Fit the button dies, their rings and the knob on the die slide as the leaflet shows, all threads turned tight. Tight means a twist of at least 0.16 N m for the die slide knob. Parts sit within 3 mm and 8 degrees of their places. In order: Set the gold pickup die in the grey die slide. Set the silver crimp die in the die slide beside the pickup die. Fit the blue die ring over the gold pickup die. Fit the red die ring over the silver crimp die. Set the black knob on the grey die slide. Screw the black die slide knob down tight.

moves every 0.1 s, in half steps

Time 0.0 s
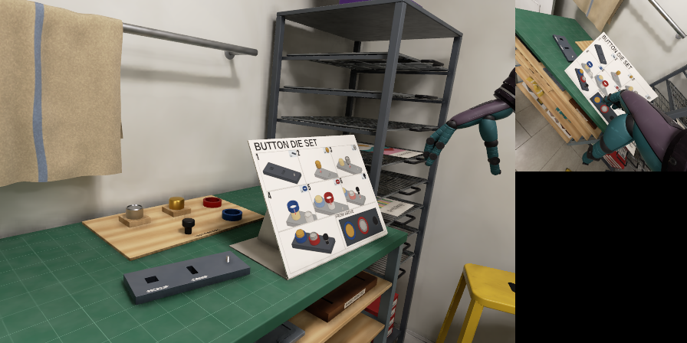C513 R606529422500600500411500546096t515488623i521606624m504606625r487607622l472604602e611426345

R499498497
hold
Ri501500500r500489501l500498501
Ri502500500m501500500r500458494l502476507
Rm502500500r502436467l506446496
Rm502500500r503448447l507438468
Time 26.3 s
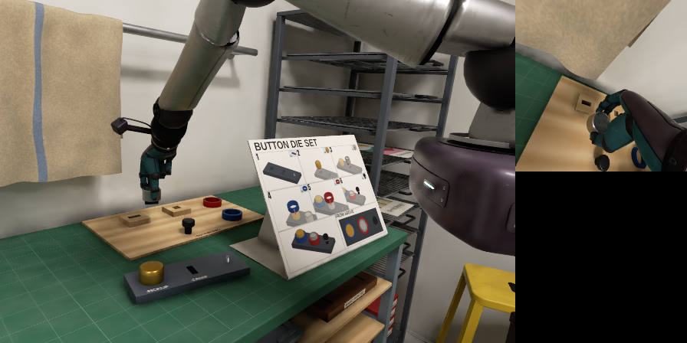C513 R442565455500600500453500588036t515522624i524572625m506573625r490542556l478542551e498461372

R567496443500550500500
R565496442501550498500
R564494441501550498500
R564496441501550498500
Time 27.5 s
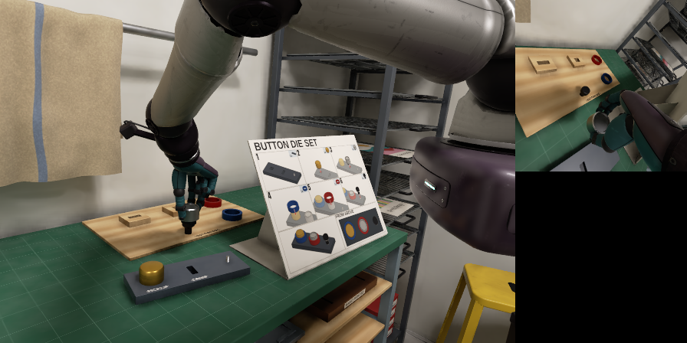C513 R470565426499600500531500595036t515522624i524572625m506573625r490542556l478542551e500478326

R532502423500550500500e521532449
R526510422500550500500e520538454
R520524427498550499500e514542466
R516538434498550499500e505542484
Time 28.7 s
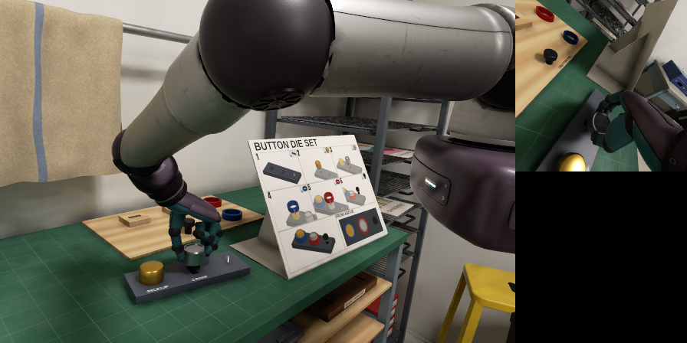C513 R476579406500600501576499564036t514522624i524572625m506573625r490543556l478542551e503492319

Rt504534488
hold
hold
hold
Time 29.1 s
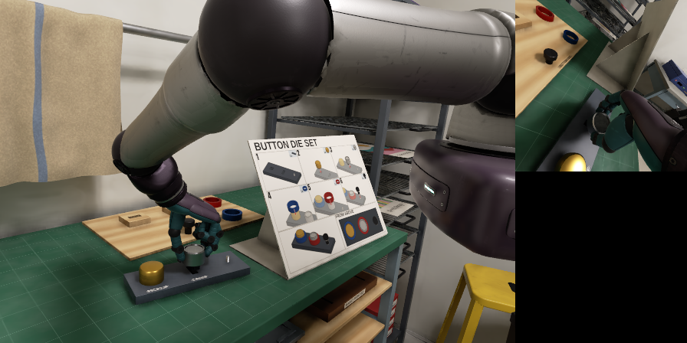C513 R476579406500600501576499564036t514522624i524572625m506573625r490543556l478542551e503491319

hold
hold
R502498504
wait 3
Rt505534488
hold
hold
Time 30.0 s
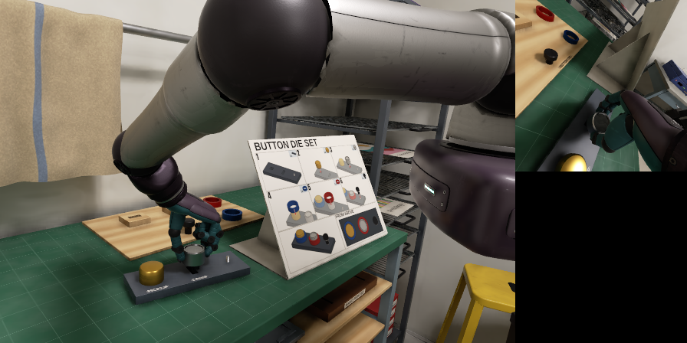C513 R476579407500600501576500564036t515522624i524572625m506573625r490543556l478542551e502492320

R502500501
R499504502499502502500
R499508502498502503500
R499510502
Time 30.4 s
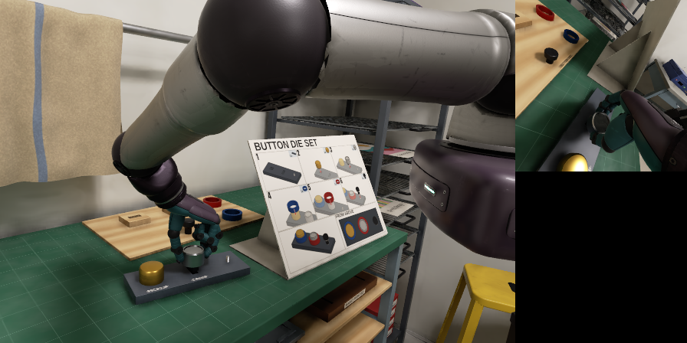C513 R475580407500600500577500564036t516522624i524572625m506573625r490543556l478542551e502492320

R501512503
R501512503
R503512502
R502512501
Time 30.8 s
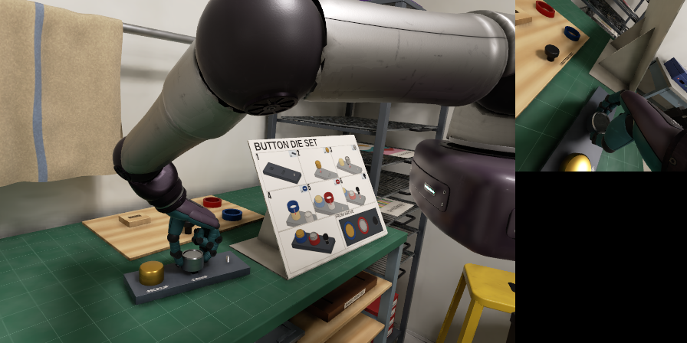C513 R475582407499600500577501564036t515522624i524573625m506573625r490543556l478542551e502493321

R502510501
R502510501
R502510501
hold
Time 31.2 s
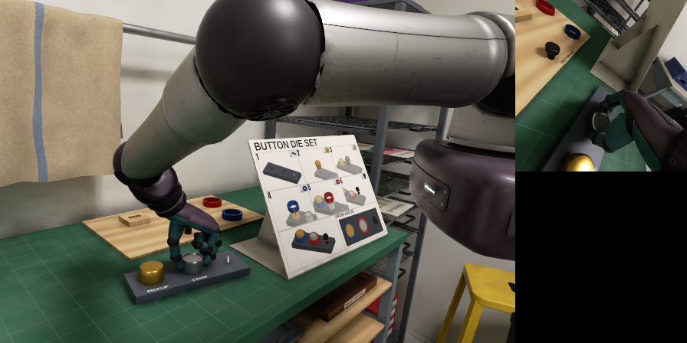C513 R475584407499600500577501564036t515522624i524572625m506573625r490543556l478542551e502494321

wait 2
Rt501519495i499491498m500490497
Rt500502500i500499500m500499500
R502504501t500498500i500502500m500502500
Rt500496500i500504500m500504500
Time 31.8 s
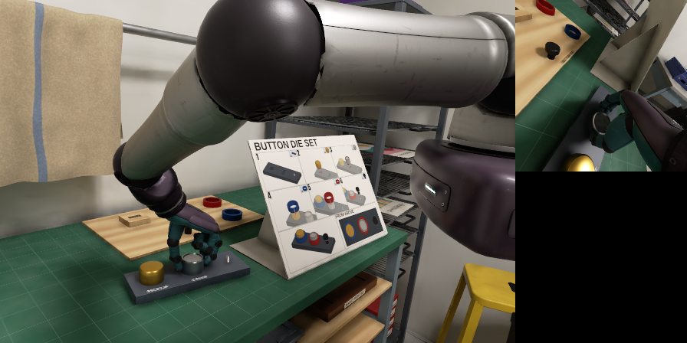C513 R475584407499600500577501564040t515520624i524574625m506575625r490543556l478542551e502494322

Rt500490500i500509500m500509500r500499502l500499501
Ri500509500m500509500r500497503l500499503
Rt500495500i500504500m500504500r500497505l500499504
Rm500499500r500499506l501498506
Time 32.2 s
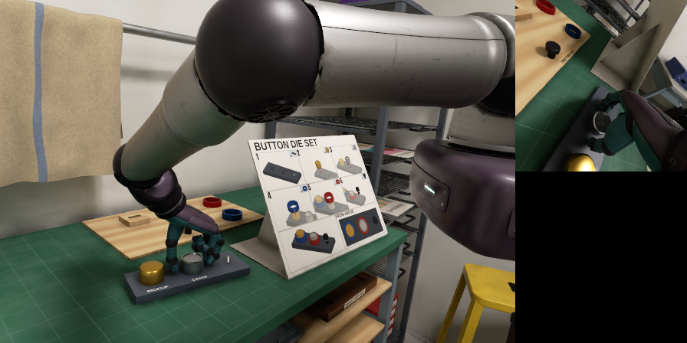C513 R475585407499600500577501564056t515511624i524582625m506583625r490540560l478541554e502494322

R502496501t500495500i500505500m500504500r500500505
R502480501t500489500i500511500m500510500r500499503l500500503
R503462502t500490500r500500502l500500502
R502440504r500500502
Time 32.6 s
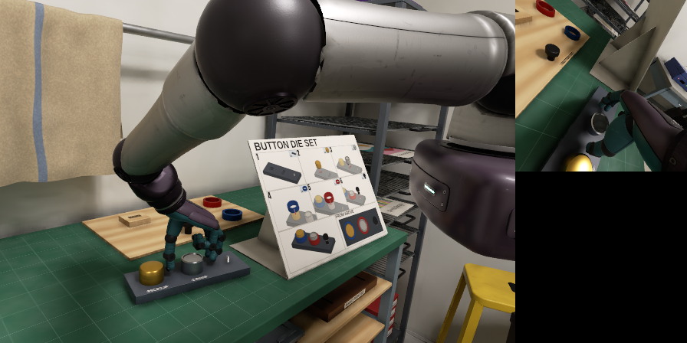C513 R475582407499600500577501564075t515502624i524592625m506592625r490540564l478540558e502493321

R501424510e502462494
R493414533
R484414563500498500500l501499501
R477434599
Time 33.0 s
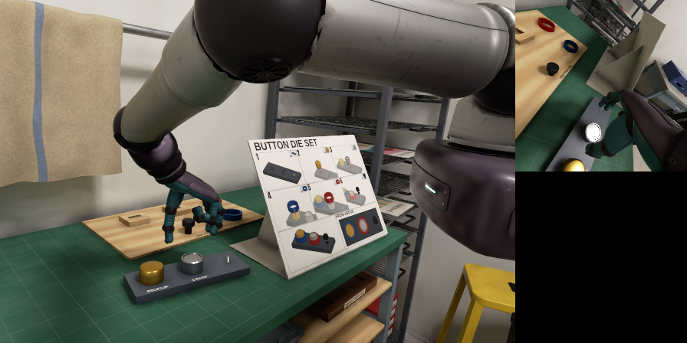C513 R473569412499600500577501564077t515501624i524593625m506592625r490540566l478539559e501486322

R475458624
R486480641501498498500e463510614
R499492646e469518615
R517498648500496500500e475520614
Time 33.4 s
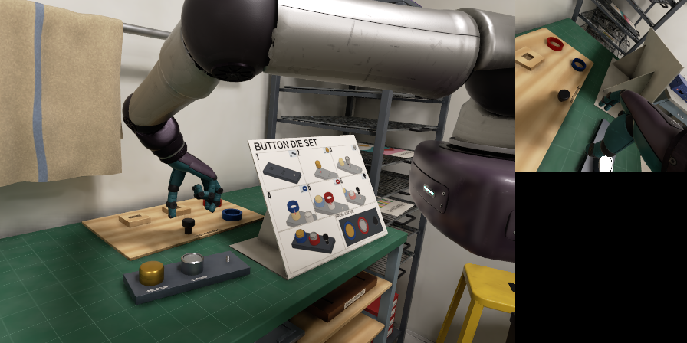C513 R470565433500600500576500565077t515501624i524593625m506592625r490540566l479539560e495486338

R530498647
R542500646
R548500644500498500500
R555500641
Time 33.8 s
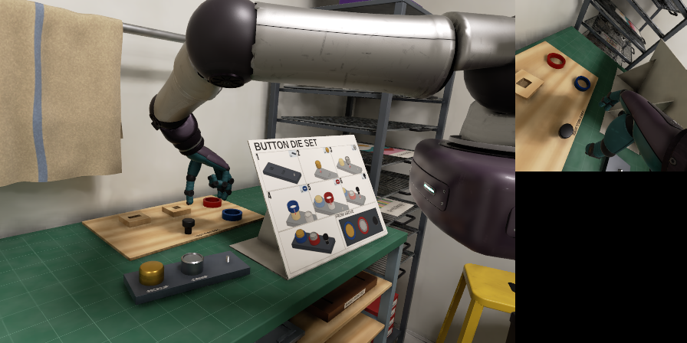C513 R476565456500600499575501566077t515501624i524593625m506592625r490540566l479539560e493488357

R557500641e508512614
R559508637502498501500e512520615
R559516635502496501500e519526616
R553534622
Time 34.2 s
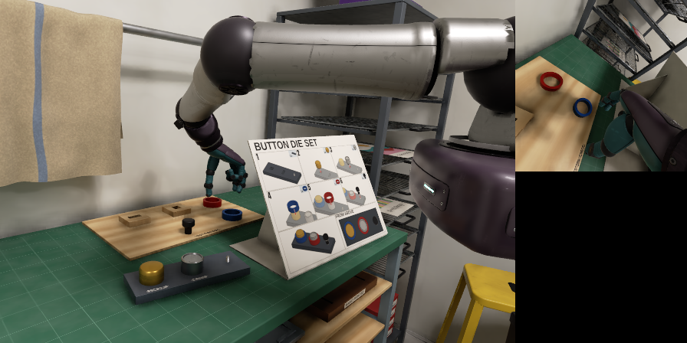C513 R485567478500600499574500567077t515501624i524593625m506592625r490540566l479539560e494490375

R544548602
R531554570
R520550539
R510534518
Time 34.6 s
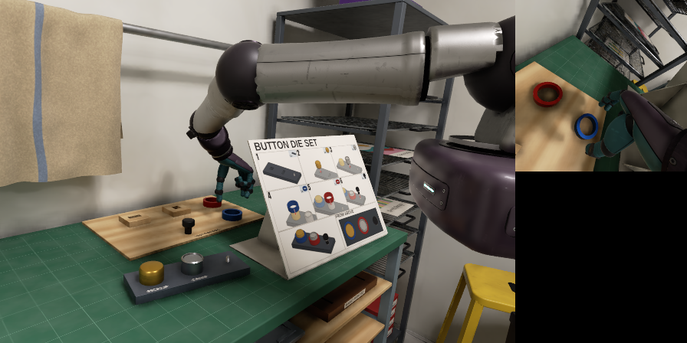C513 R489575489500600499574500567077t515501624i524593625m506592625r490540566l479539560e498495388

hold
hold
R503502499
hold
